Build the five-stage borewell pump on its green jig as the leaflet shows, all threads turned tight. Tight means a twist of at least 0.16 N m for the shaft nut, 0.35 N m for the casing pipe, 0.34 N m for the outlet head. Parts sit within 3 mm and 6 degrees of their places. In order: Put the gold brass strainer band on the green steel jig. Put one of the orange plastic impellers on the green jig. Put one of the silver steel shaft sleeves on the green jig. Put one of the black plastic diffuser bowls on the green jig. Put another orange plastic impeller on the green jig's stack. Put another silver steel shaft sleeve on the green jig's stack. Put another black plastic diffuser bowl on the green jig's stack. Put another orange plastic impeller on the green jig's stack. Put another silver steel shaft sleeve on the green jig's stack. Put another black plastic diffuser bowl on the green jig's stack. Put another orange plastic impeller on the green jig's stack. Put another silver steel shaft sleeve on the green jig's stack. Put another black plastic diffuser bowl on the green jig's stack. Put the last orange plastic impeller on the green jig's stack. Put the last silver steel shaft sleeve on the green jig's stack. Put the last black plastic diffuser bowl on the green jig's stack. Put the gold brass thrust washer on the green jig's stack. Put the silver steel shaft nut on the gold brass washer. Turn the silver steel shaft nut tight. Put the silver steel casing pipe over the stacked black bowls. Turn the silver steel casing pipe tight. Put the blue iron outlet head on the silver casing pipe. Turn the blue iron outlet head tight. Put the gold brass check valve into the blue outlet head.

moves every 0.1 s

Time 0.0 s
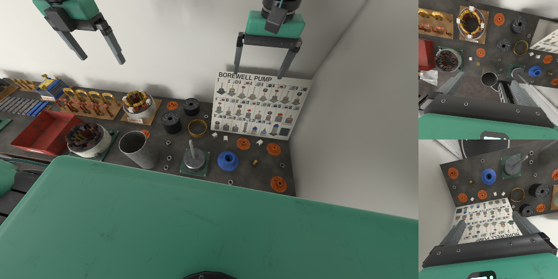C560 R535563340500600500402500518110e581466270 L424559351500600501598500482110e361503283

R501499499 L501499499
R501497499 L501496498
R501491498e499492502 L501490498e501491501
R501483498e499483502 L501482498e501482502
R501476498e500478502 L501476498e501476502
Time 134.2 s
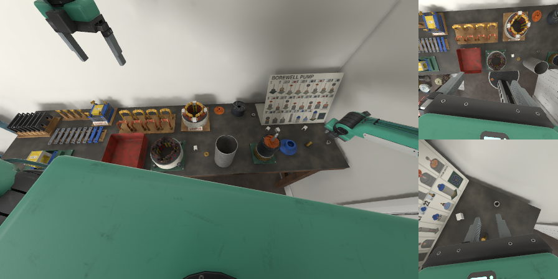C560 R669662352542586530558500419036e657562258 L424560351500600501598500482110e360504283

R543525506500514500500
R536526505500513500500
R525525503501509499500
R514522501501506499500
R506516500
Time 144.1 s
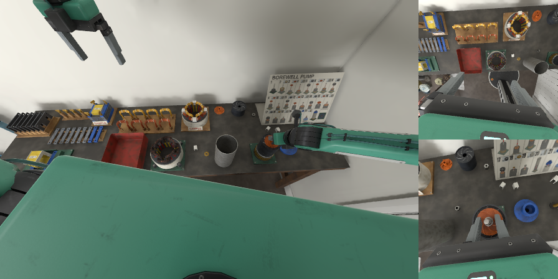C560 R579645337495586551600500510031e654560266 L424559351500600501598500482110e360504283

R500499499500500500540
R499494503500500500540
R497485509500500500540
R492483522500500500539
R486489537
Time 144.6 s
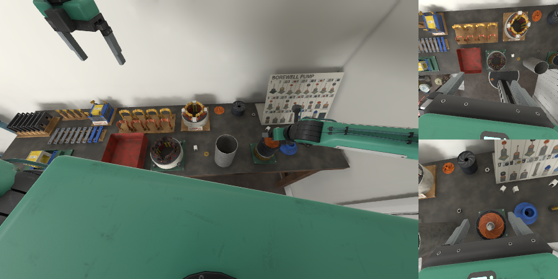C560 R578642340495586551600500510091e653557270 L424559351500600501598500482110e360504283

R483496547
R483501550
R483503550
R483504549
R483503548
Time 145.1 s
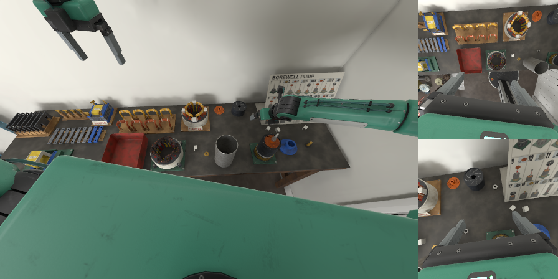C560 R568642368495586551600500510110e640557289 L424559351500600501598500482110e360504282

R483503549e466502536
R483504549
R483504550
R483504548
R483504549
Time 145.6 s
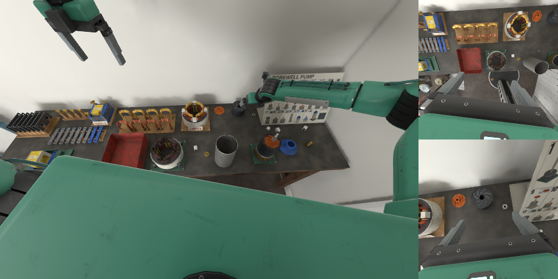C560 R559644395495586551600500510110e623560306 L424560351500600501598500482110e360504282

R484509547
R485517544
R488526536
R492533524
R497535513e472525508
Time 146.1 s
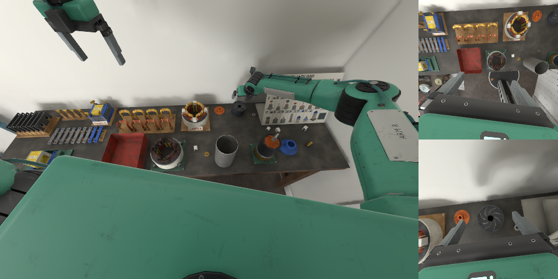C560 R552655416495586551600501510110e602571316 L424560351500600501598500482110e361504282

R500531504
R501522500
R501513498
R501506498
R501503498
